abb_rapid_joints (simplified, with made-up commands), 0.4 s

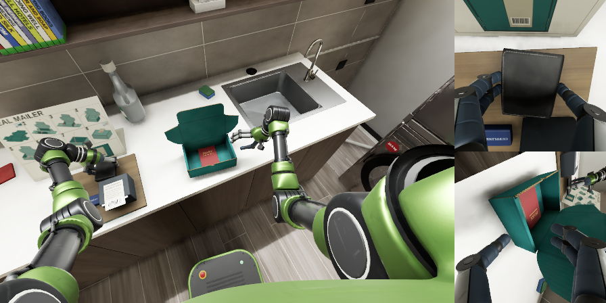R joints 15 18 88 16 -105 -85, 595 -205 1013, 21 79 -57, 15 55 82, 66, tips 0 -42 146, 12 42 147, -12 41 147. L joints 27 39 51 40 -99 66, 660 422 957, 14 0 -99, 4 -100 0, 84, tips 0 50 145, 12 -51 147, -12 -51 147. Torso joints 749. Base. Camera 104 -17 1742, 53 -14 -84, -26 -97 0
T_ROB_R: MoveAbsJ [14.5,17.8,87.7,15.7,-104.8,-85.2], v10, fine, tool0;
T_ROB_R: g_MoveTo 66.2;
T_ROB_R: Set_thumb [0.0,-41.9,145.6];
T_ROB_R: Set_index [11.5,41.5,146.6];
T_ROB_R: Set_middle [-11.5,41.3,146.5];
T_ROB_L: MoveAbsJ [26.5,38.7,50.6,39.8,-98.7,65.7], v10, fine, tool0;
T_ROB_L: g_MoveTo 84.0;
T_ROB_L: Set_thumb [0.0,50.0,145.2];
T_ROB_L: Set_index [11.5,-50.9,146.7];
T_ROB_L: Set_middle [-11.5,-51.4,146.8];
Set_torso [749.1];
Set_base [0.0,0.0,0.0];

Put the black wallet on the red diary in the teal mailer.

T_ROB_R: Set_thumb [0.0,-42.5,145.5];
T_ROB_R: Set_index [11.5,41.8,146.6];
T_ROB_R: Set_middle [-11.5,40.6,146.5];
T_ROB_L: MoveAbsJ [22.1,31.6,73.8,42.7,-108.2,79.7], v300, fine, tool0;
T_ROB_L: g_MoveTo 69.3;
T_ROB_L: Set_thumb [0.0,35.7,145.1];
T_ROB_L: Set_index [11.5,-34.8,146.4];
T_ROB_L: Set_middle [-11.5,-39.4,146.9];
Set_base [0.1,0.3,0.0];
